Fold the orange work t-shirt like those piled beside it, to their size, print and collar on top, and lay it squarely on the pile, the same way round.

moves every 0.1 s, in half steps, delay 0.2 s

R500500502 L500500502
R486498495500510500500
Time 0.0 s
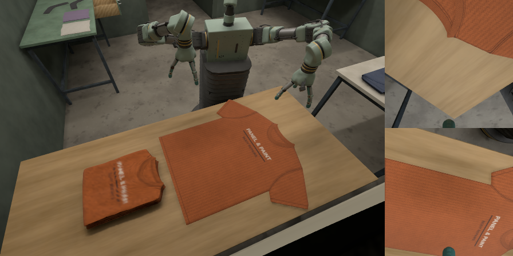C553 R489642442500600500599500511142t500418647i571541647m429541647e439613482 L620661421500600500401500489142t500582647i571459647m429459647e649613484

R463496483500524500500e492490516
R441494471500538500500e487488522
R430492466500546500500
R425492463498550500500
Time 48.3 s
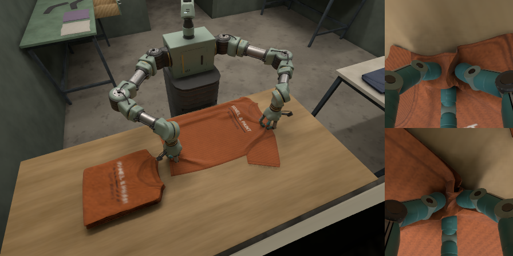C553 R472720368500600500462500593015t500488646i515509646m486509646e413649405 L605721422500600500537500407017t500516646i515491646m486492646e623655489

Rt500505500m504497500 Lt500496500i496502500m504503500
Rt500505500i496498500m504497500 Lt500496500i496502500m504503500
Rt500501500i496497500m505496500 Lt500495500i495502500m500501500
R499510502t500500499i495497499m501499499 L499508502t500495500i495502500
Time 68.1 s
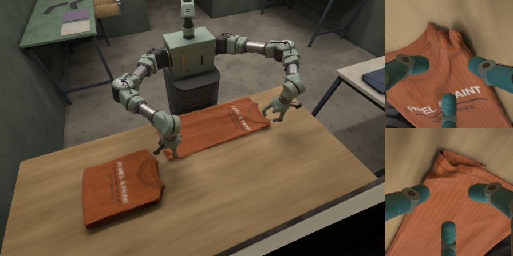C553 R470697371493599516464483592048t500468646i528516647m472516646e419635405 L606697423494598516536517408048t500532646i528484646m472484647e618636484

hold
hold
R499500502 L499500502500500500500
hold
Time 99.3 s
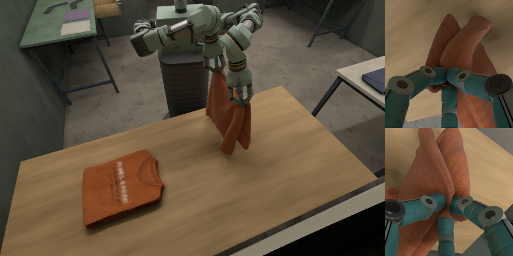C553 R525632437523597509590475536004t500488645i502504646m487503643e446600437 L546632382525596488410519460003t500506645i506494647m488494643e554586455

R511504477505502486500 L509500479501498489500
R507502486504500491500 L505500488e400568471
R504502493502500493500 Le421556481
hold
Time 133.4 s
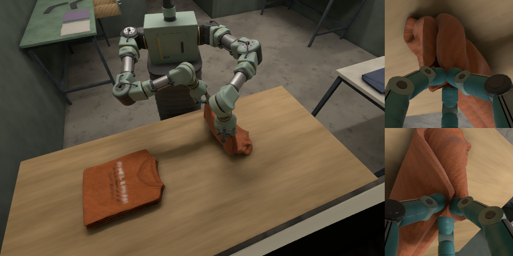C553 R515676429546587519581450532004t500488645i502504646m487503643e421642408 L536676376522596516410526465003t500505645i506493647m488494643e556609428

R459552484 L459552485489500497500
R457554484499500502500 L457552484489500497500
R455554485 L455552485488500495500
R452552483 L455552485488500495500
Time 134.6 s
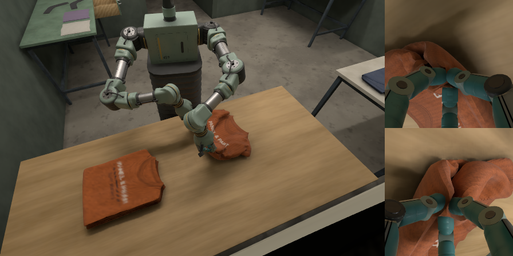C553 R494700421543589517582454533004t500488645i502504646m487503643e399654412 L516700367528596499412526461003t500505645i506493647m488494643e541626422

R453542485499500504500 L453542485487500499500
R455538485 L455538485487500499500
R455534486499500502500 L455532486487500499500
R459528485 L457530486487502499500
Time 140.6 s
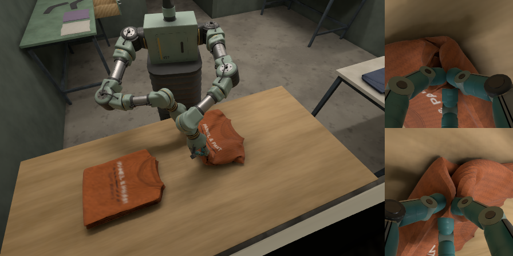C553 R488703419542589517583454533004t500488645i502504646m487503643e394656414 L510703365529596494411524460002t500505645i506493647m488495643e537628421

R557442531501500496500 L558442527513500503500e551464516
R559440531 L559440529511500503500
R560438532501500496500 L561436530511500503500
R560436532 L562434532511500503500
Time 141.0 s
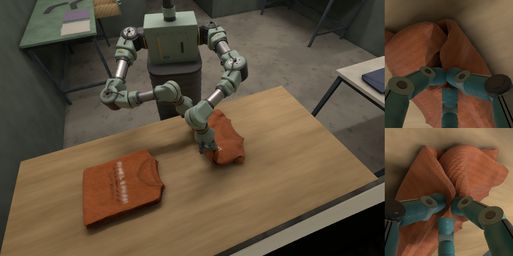C553 R497694423543588518582453533004t500488645i502504646m487503643e403652411 L519694369527596500411525462003t500505645i506493647m488495643e545622423

R560434534501500496500 L562432532511500503500
R560432534 L560430532509500504500
R558430535501500498500 L560430532509500504500
R558428535 L560430534509498504500
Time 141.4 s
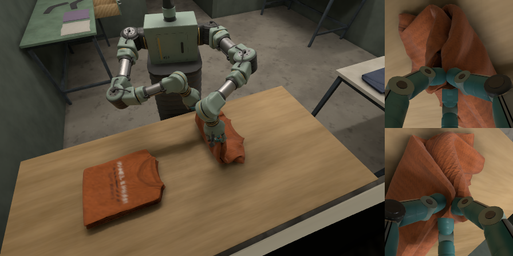C553 R507684428545588518581452533004t500488645i502504646m487503643e412648409 L528684374525597506410525463003t500505645i506493647m488495643e554615427

R561430536e569446497 L562430534509500502500
R561430538 L562430534507500502500
R561430536 L563432536507500502500
R561432538 L563432536505500505500
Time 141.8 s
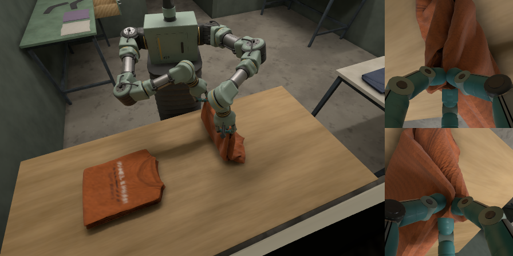C553 R516673433546587518581451532004t500488645i502504646m487503643e423641408 L538673379523597511410525464002t500505645i506493647m488495643e562607432

R561434538 L561432536505498505500
R559436539 L561434536504500507500
R559434537 L559436537
R554436536 L556436535501500506500
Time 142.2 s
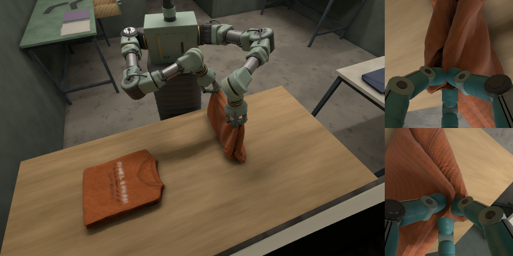C553 R526662438546587518581451532004t500488645i502504646m487503643e435632409 L548662384521597514409524465002t500505645i506493647m488495643e569600438

R552438534 L554438534501498506500
R549440531 L551438531
R544442528 L546440528
R540444527 L541442525500500502500
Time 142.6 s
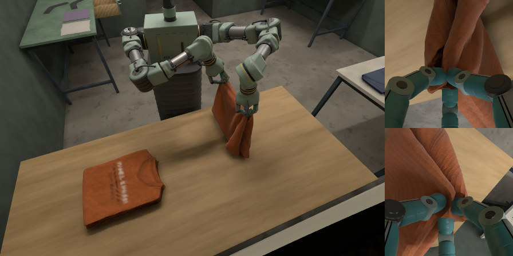C553 R535652443546587519581451533004t500488645i502504646m487503643e446624412 L557652390517597515409521465002t500505645i506493647m488495643e576594445

R535444524 L536446522
R533448523500500500500 L532448521
R529452517499500502500 L527452518
R525454516 L525454516
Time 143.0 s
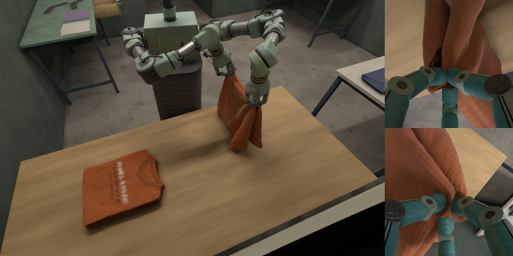C553 R542643447546587518581451533004t500488645i502504646m487503643e453617416 L564643393515598515408520465002t500505645i506493647m488495643e579588451

R522458515499500502500 L520458514
R518464514499500502500 L517464512
L511476510
R504488507
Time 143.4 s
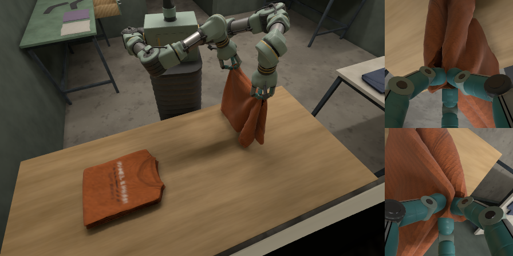C553 R547636450544588518581452533004t500488645i502504646m487503643e458610420 L569636396515598515408520465002t500505645i506493647m488495643e579584454

hold
hold
L496498501
hold
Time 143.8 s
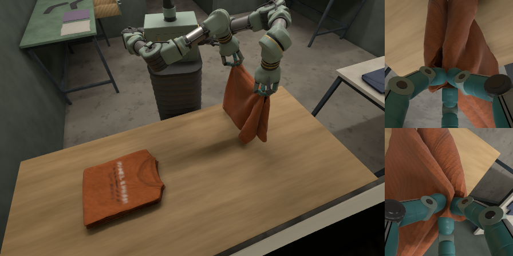C553 R549633451543588518582453533004t500488645i502504646m487503643e461607422 L571633397515598515408520465002t500505645i506493647m488495643e579582456

hold
hold
R496500501
L496500501
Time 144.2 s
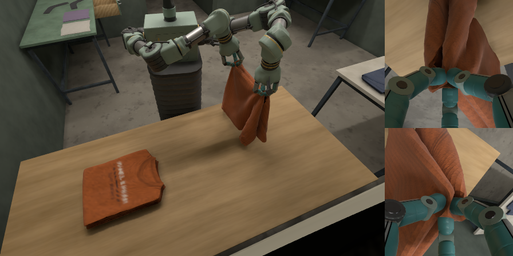C553 R549633451544588518582453533004t500488645i502504646m487503643e461607422 L571633397515598515408520465002t500505645i506493647m488495643e579582456

hold
hold
hold
hold
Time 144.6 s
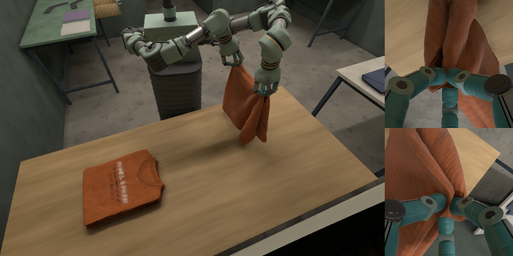C553 R549633451544588518582453533004t500488645i502504646m487503643e460607422 L570633397515598515408520465002t500505645i506493647m488495643e579582455

hold
hold
hold
hold
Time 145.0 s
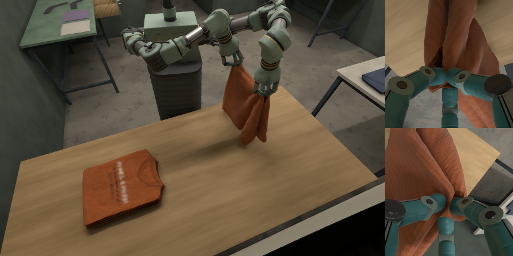C553 R549633450544588518582453533004t500488645i502504646m487503643e460607422 L570633397515598515408520465002t500505645i506493647m488495643e579582455

hold
hold
B499503500
B497509500
R499500504 B495517500
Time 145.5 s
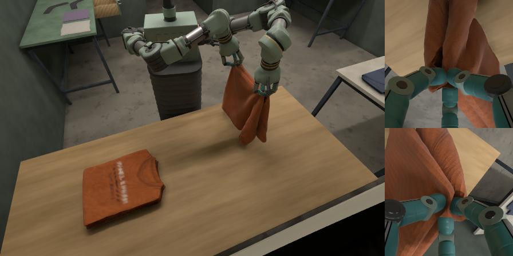C553 R549633450544588518582453533004t500488645i502504646m487503643e460607422 L570633397515598515408520465002t500505645i506493647m488495643e579582455

B493526500
B491533500
B489540500
B488545501
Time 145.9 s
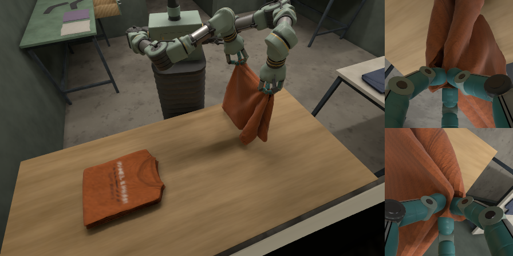C553 R556633454544588518582453533004t500488645i502504646m487503643e467607424 L578633400516598515408520465002t500505645i506493647m488495643e585582458

B486550501
B485554500
B484558500
B484559501
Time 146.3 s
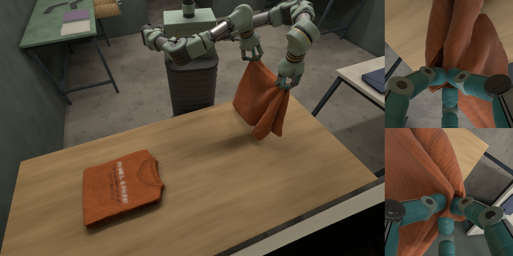C553 R576633462544588518582453533004t500488645i502504646m487503643e485607432 L598633408516598515409520465002t500505645i506493647m488495643e604582466

B484560501
B484560500
B484559500
B484556500
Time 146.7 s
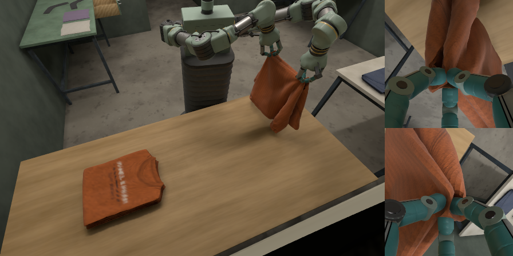C553 R601633472544588518582453533004t500488645i502504646m487503643e509607442 L623633418515598515409520465002t500505645i506493647m488495643e628582476

B485552501
B487547501
B489542500
B490536500
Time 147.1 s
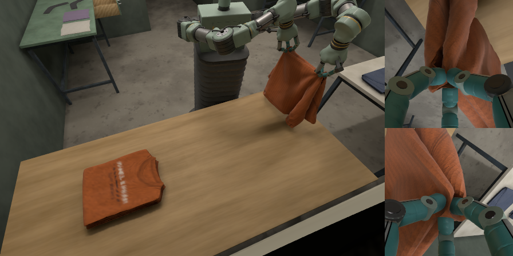C553 R623633482543588518582453534004t500488645i502504646m487503643e532607451 L645633428515598515409520465002t500505645i506493647m488495643e651582486

B492529500
B494521500
B496513500
B498506500
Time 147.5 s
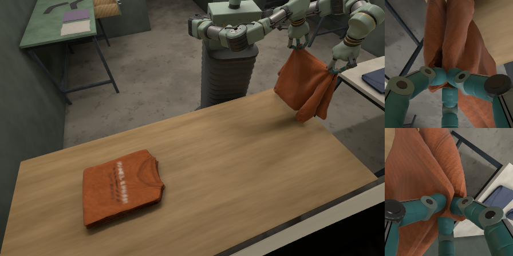C553 R637633488543588518582453533004t500488645i502504646m487503643e547607458 L659633434515598515409520465002t500505645i506493647m488495643e666582492

hold
hold
hold
hold
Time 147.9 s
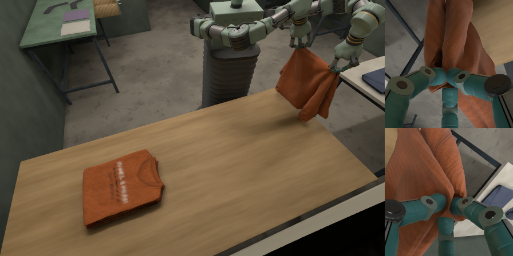C553 R639633488544588518582453533004t500488645i502504646m487503643e551607459 L661633435515598515409520465002t500505645i506493647m488495643e669582493

hold
hold
R496500501
hold
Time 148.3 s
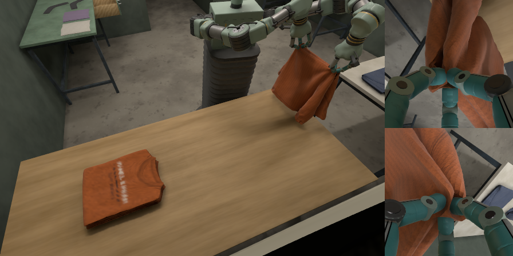C553 R639633489543588518582453533004t500488645i502504646m487503643e551607459 L661633435515598515409520465002t500505645i506493647m488495643e669582494

hold
hold
hold
hold
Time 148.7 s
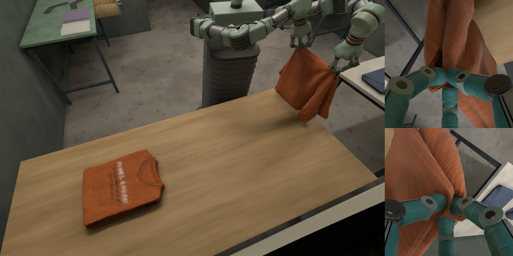C553 R639633488544588518582453533004t500488645i502504646m487503643e551607459 L661633435515598515409520465002t500505645i506493647m488495643e669582494

hold
R496508501 L494508501
R494518500 L494516500
R493526496 L491526498502500500500
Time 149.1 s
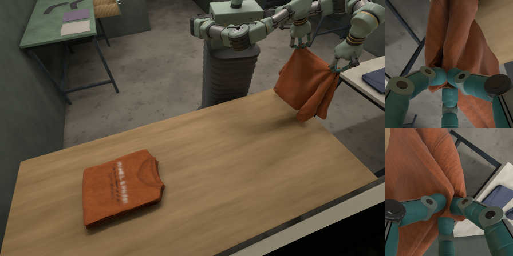C553 R639633488544588518582453533004t500488645i502504646m487503643e551607459 L661633435515598515409520465002t500505645i506493647m488495643e669582494

R490532494 L489530497
R488536493 L486534493
R484538492 L482536492502500500500
R477536489 L477536491502500500500
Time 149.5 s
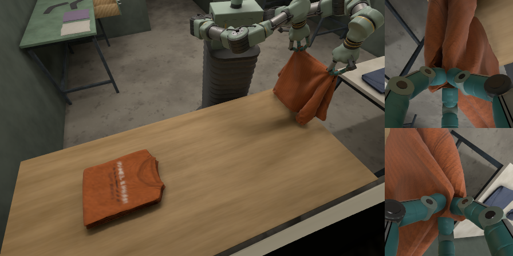C553 R638637487544588518582453533004t500488645i502504646m487503643e550609458 L660637434515597516409520465002t500505645i506493647m488495643e670584492

R472534486 L470536489
R463534485501500498500 L461534485501500498500
R456534482501500496500 L454532483
R450534482503500495500 L450532480501500496500
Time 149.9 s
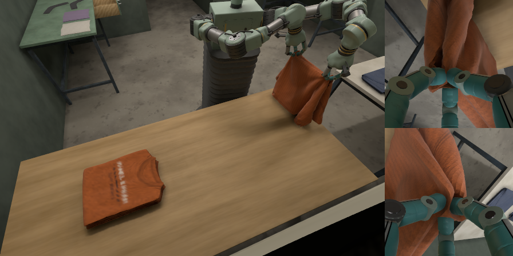C553 R635642485544588518582453533004t500488645i502504646m487503643e547613456 L657642432516597517409521465002t500505645i506493647m488495643e669587490

R445534479 L447532478501500496500
R446534481501500498500 L448534480
R448536480 L448536480501500498500
R451538484 L451538484
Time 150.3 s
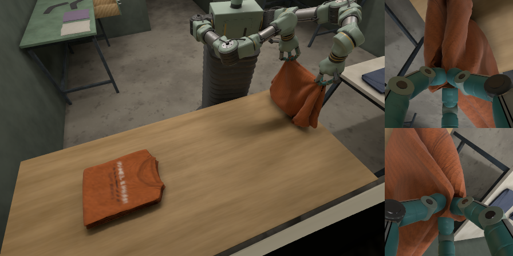C553 R628648482546587519581451533004t500488645i502504646m487503643e540619451 L650648429518597518409523465002t500505645i506493647m488495643e665589485

R452540483 L452540483500502498500
R455542485 L455540485
R455540486 L457540484497500497500
R458540488 L459538485497500497500
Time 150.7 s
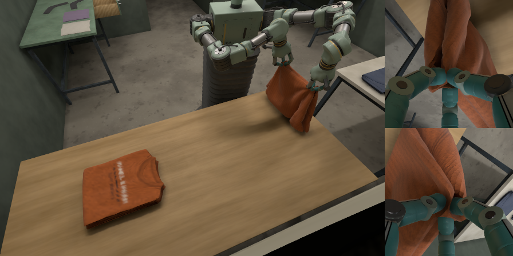C553 R621653479546587519580450533004t500488645i502504646m487503643e531625448 L642654426519596518409524466002t500505645i506493647m488495643e661593479

R460538487 L460538487497500497500
R464538488 L462536489495500497500
R467536490 L465534490
R469532491 L469532491
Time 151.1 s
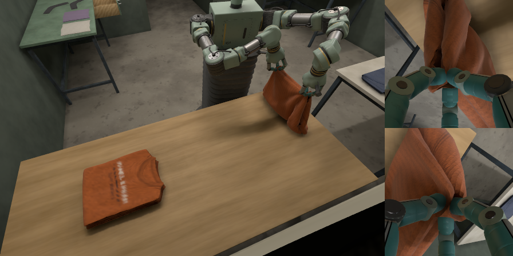C553 R614660476546587519580450533004t500488645i502504646m487503643e524630446 L636660423520596517410525465002t500505645i506493647m488495643e657596475

R471530493 L473530492498500499500
R476526494 L478528493496500499500
R480522495 L480522495
R487516497 L487514497
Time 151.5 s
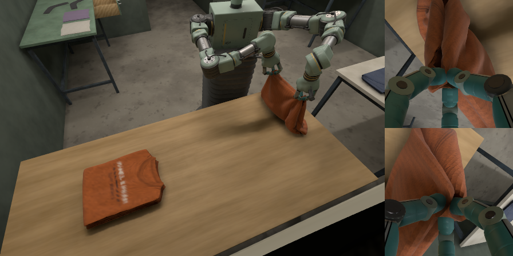C553 R610665475546587519580450533004t500488645i502504646m487503643e519634445 L631665421521596516410526465002t500505645i506493647m488495643e654600473

L491508498
R496504501 L496504501
hold
hold
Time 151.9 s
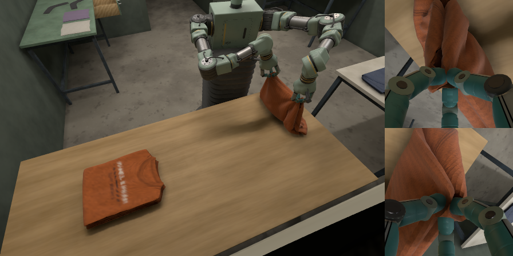C553 R608667474546587519580450533004t500488645i502504646m487503643e516636445 L629667420521597514410525465002t500505645i506493647m488495643e653602472

hold
hold
L500500502500500498500
hold
L500500502
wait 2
R494508500 L494508501
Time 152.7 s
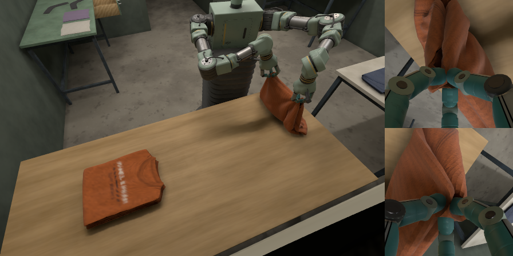C553 R608667474546587519580450533004t500488645i502504646m487503643e516636445 L630667420522596514410526465002t500505645i506493647m488495643e653602471

R487516499 L489516499
R481526497 L483524496
R478530493 L478530493498500499500
R473536492 L473534492
R471538491 L469538491496500499500
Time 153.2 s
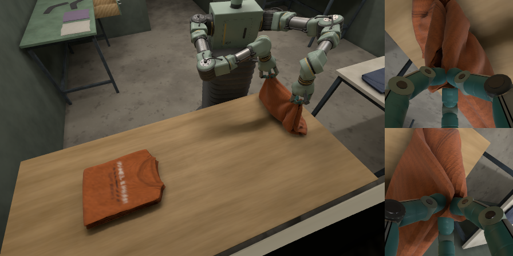C553 R606669473546587519580450533004t500488645i502504646m487503643e514637445 L628669420522596514410526465002t500505645i506493647m488495643e653603471

R467542490 L467542490496500499500
R467544490 L464544488495500497500
R464548488 L462548489493500498500
R462550487499500502500 L460548487493500498500
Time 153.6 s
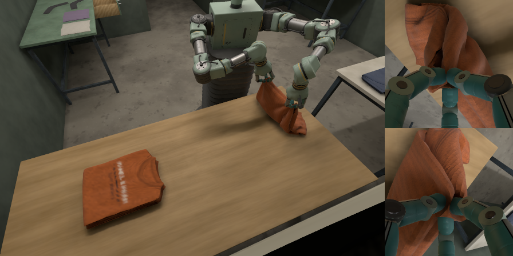C553 R602675471546587519580450533004t500488645i502504646m487503643e509641445 L624675418523597512410526464002t500505645i506493647m488495643e650606468

R457552486 L459550485493502498500
R457552486 L457550484493502498500
R455554485 L455554485493500498500e464548480
R453554485499500502500 L453554485493500498500
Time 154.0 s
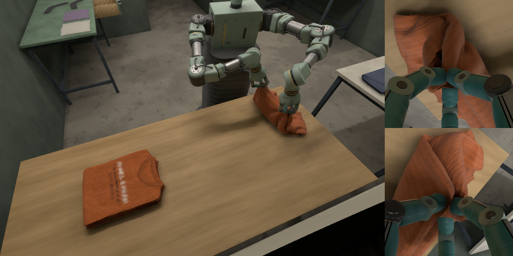C553 R596683469545587518581451533004t500488645i502504646m487503643e503646446 L617683416524597509411526463002t500505645i506493647m488495643e646611465

R452554483 L451554485493500498500
R452554483499500502500 L451552484491500498500
R451554484499500502500 L452552483491500498500
R451554484 L451554484491500498500
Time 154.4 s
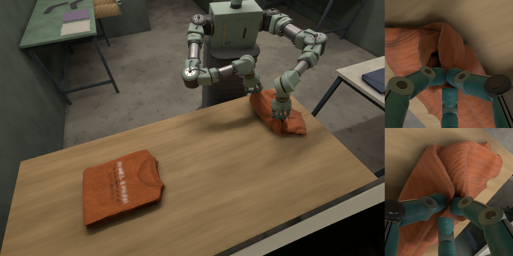C553 R589691466545588518581452533004t500488645i502504646m487503642e495651448 L610691413526596506411526463002t500505645i506493647m488495643e640618462

R451552484499500504500 L452554483491500498500
R452552483 L451552484489500499500
R452550483499500504500 L452550483489502499500
R452548483497500505500 L452548483489502499500
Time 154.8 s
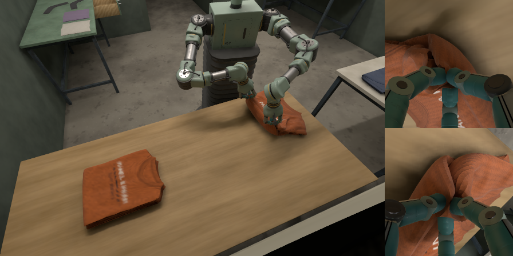C553 R581700463543588518582453533004t500488645i502504646m487503642e487655450 L603700410527596502411525461002t500505645i506493647m488495643e633624460

R452546483 L452546483490502500500
R452544483497500505500 L453542485490500500500
R454540483497500505500 L455538485490500500500
R457536484497500505500 L455534486490500500500
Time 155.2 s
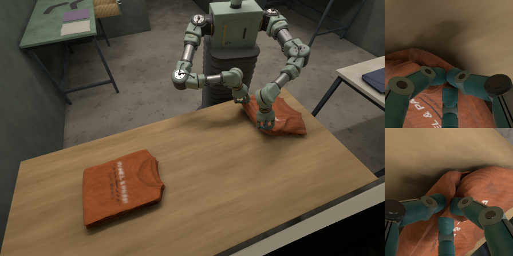C553 R574707460541589517583455534004t500488645i502504646m487503642e480657452 L595707407527596497411524461002t500505645i506493647m488495643e625630459

R459532485498500507500 L457532486490500500500
R460528487 L460528487492500500500
R462524487498500507500 L462524487492502500500
R466522488498500507500 L466522488494502500500
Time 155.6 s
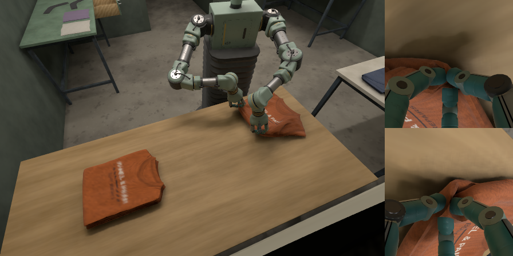C553 R567713457539591516584458534004t500488645i502504646m487503642e475659455 L588713404527596492411522459002t500505645i506493647m488495643e619635458

R470518489 L468518489494502500500
R475514492497500505500 L475514492494500500500
R483510496 L480510495
hold
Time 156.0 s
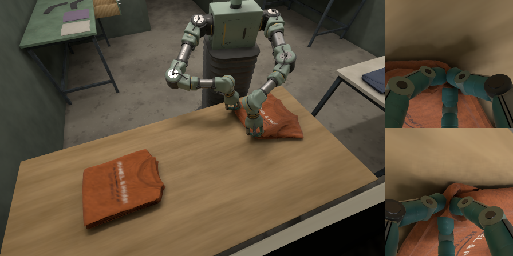C553 R561716455536592515585461535004t500488645i502504646m487503642e471658456 L583716402527596489411521459002t500505645i506493647m488495643e612638458

hold
hold
hold
hold
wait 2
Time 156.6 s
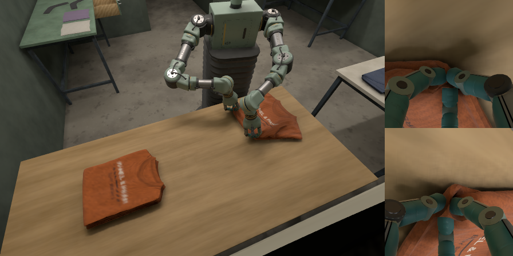C553 R560717454535593514586462535004t500488645i502504646m487503642e470658457 L581717401527595487411520459002t500505645i506493647m488495643e609639458

R502502501
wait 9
Rt500525484m527488480 Lt500475482i467522468
Rt500517489i478484478m520493487 Lt500485488i476517478m519509487
Rt500498498i502498495m502503499 Lt500506498i499504494m502499498
Rt500483502i522509500m488511504 Lt500523502i518493500m487491504
Rt500480502i526512500m484513504 Lt500526502i522490500m484488504
Rt500481503i526513502m483513504 Lt500523502i522488502m483488504
Rt500492501i512507501m491506502 Lt500509501i511494501m492495502
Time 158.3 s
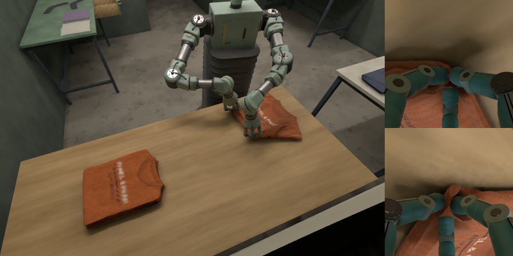C553 R560717454535593514586462535011t500484644i507505644m486506643e470658456 L581717401527595487411520459009t500512644i508494644m486493643e609639458

Rt500499500i503502500m498502500 Lt500501501i503498501m498499501
Ri499499500m501499500
hold
hold
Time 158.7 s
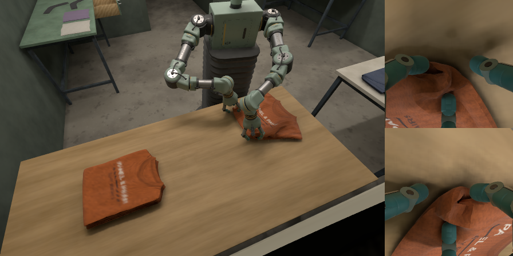C553 R560717454535593514586462535051t500467647i529517646m471517647e470658456 L581717401527595487411520459050t500533647i528484646m472483647e609639458

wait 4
R500498502 L502498501
R501496504 L502496501
R499494504499500502500 L502494500
R499492504 L500492500502500501500
R497490503 L500490498
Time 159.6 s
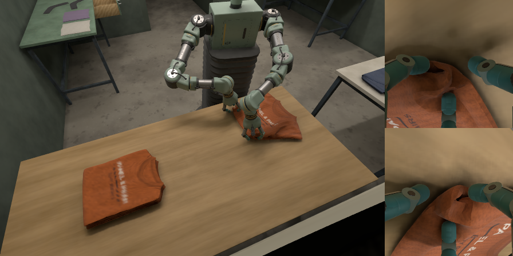C553 R560717454535593514586462535048t500468646i528516646m473516647e470658456 L581716401527595487411520459048t500532647i528484647m473484647e610639458

R495486505499502504500 L497484497503500503500
R493480506498502507500 L499478494501500504500
R493472506498500507500 L498472492501502506500
R495464505496500509500 L500464494502502508500
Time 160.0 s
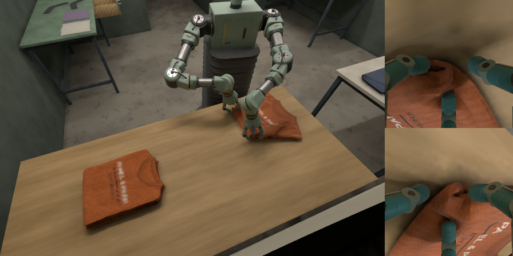C553 R559715455534593513586464535048t500468646i528516646m472516647e470657456 L581715400526596489411520459048t500532647i528484647m473484647e609638458

R499456504496500509500 L501456498504502509500
R503448503495500512500 L504448501505502511500
R507442504495500514500e531446474 L507442504507500511500
R514438507494500516500e540436469 L512436507507500513500
